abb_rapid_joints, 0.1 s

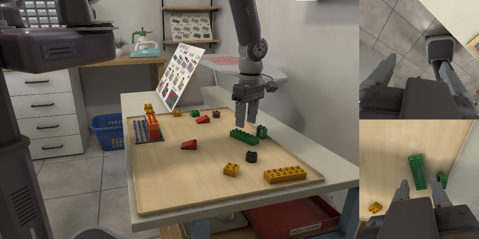R joints 43 65 10 85 0 20 -111, 375 -481 70, 0 0 -100, 93 -38 0, 46. L joints 12 12 27 102 0 40 -28, 411 261 312, -1 0 -100, -27 -96 0, 94. Torso joints 820. Base. Camera -341 -677 362, 79 49 -37, 52 -85 -2
T_ROB_R: MoveAbsJ [42.9,64.8,10.5,85.1,0.2,19.8,-111.1], vmax, fine, tool0;
T_ROB_R: g_MoveTo 45.8;
T_ROB_L: MoveAbsJ [11.8,11.6,26.8,101.7,-0.1,40.1,-27.5], vmax, fine, tool0;
T_ROB_L: g_MoveTo 94.0;
Set_torso [820.0];
Set_base [0.0,0.0,0.0];

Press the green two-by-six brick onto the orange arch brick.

T_ROB_R: MoveAbsJ [42.8,64.7,10.5,85.2,0.2,19.7,-110.9], vmax, fine, tool0;
